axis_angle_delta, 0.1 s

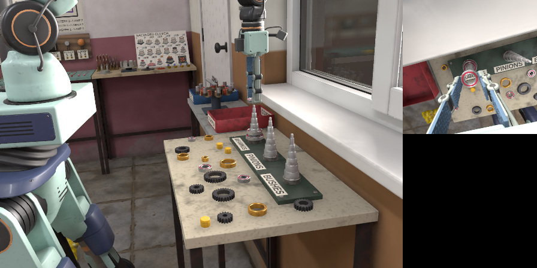R 534 291 963, 0 0 -100, 16 -99 0, 41. Base. Camera 386 -831 1206, -1 95 -30, 100 -1 -6

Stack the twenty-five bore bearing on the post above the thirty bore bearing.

position: -0.1 0.1 -0.8; rotation: 0.33 -0.87 0.36 0.1; gripper: 2.9
base: 0.0 0.0 0.0
